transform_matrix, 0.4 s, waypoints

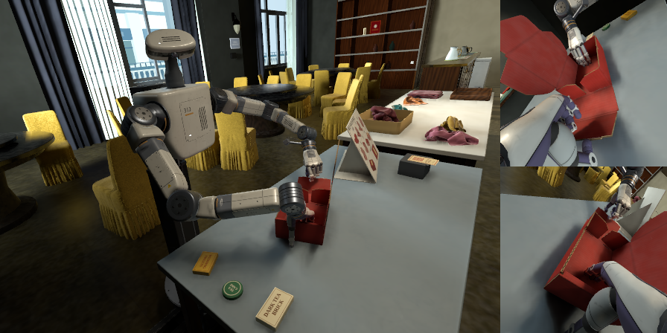R 587 -106 20, 2 -5 -100, -8 100 -5, 96, tips 15 -12 123, 21 106 124, 4 105 125, -13 107 122, -28 102 103. L 525 248 49, 5 -6 -100, -49 87 -8, 25, tips 17 -20 105, 16 -76 108, 7 -44 74, -10 -40 66, -22 -39 60. Base. Camera 830 -784 597, -47 79 -40, 87 48 -8
right matrix: -0.997 -0.079 0.021 0.587 -0.080 0.995 -0.051 -0.106 -0.017 -0.053 -0.998 0.020; gripper: 0.096; thumb: 0.015 -0.012 0.123; index: 0.021 0.106 0.124; middle: 0.004 0.105 0.125; ring: -0.013 0.107 0.122; little: -0.028 0.102 0.103
left matrix: -0.870 -0.491 0.052 0.525 -0.493 0.867 -0.063 0.248 -0.014 -0.080 -0.997 0.049; gripper: 0.025; thumb: 0.017 -0.020 0.105; index: 0.016 -0.076 0.108; middle: 0.007 -0.044 0.074; ring: -0.010 -0.040 0.066; little: -0.022 -0.039 0.060
base: 0.000 0.000 0.000

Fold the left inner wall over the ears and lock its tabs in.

right matrix: -0.997 -0.076 0.005 0.587 -0.076 0.992 -0.103 -0.105 0.003 -0.103 -0.995 0.003; middle: 0.000 0.120 0.123; little: -0.028 0.104 0.103
left matrix: -0.868 -0.486 0.108 0.524 -0.497 0.847 -0.188 0.261 0.000 -0.217 -0.976 0.043; thumb: 0.018 -0.019 0.105; index: 0.016 -0.077 0.108; little: -0.021 -0.039 0.060
base: 0.000 0.000 -0.001
